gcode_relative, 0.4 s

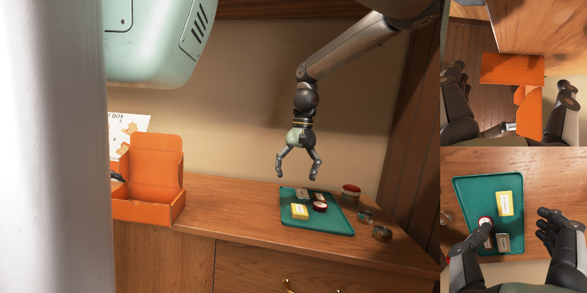R 482 -383 134, -10 3 -99, 14 99 2, 81, tips 0 -50 145, 23 49 147, 0 48 147, -23 48 147. L 400 196 57, -7 -82 -56, 100 -9 1, 126, tips 0 87 138, 23 -86 140, 0 -86 140, -23 -85 139. Base. Camera -232 -190 354, 98 7 -21, 9 -99 6

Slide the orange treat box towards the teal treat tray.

T1 G91 G1 X23.7 Y-46.1 Z0.1 A-0.9 B-5.0 C-0.1 S82.0
T2 G91 G1 X0.0 Y-0.4 Z0.1
